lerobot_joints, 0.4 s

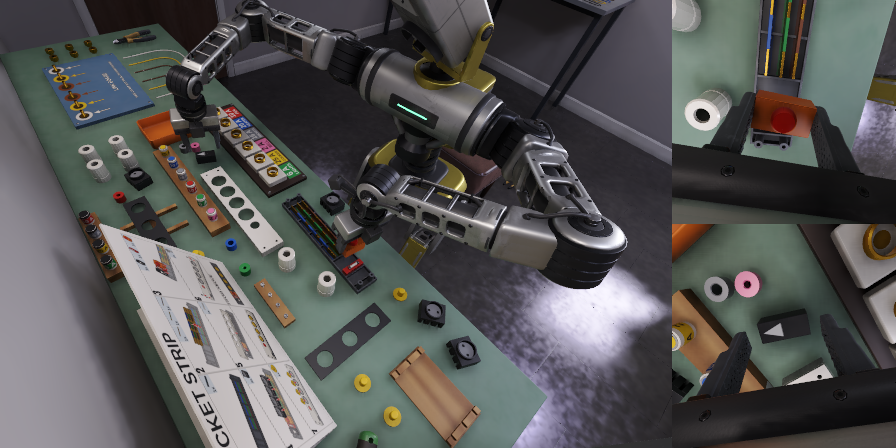R joints 115 86 -122 105 84 -90 142, 348 -474 56, -9 -15 -98, -85 53 0, 66. L joints 105 31 -105 120 101 -68 -22, 336 46 89, -5 -16 -99, -95 30 0, 51. Torso joints 390. Base. Camera 720 251 696, -51 -34 -79, -64 76 9
{"right_j1.pos": 114.9, "right_j2.pos": 85.6, "right_j3.pos": -122.4, "right_j4.pos": 105.1, "right_j5.pos": 83.6, "right_j6.pos": -90.0, "right_j7.pos": 141.6, "right_grip.pos": 60, "left_j1.pos": 104.6, "left_j2.pos": 31.0, "left_j3.pos": -105.2, "left_j4.pos": 119.5, "left_j5.pos": 101.1, "left_j6.pos": -68.5, "left_j7.pos": -22.4, "left_grip.pos": 47, "t1.pos": 390.4, "forward.pos": 0.0, "left.pos": 0.0, "turn_left.pos": 0.0}

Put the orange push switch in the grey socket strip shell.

{"right_j1.pos": 114.8, "right_j2.pos": 85.6, "right_j3.pos": -122.4, "right_j4.pos": 105.1, "right_j5.pos": 83.6, "right_j6.pos": -90.0, "right_j7.pos": 141.6, "right_grip.pos": 60, "left_j1.pos": 101.0, "left_j2.pos": 29.4, "left_j3.pos": -108.0, "left_j4.pos": 118.5, "left_j5.pos": 95.4, "left_j6.pos": -65.2, "left_j7.pos": -16.1, "left_grip.pos": 42, "t1.pos": 390.3, "forward.pos": 0.1, "left.pos": 0.0, "turn_left.pos": 0.0}
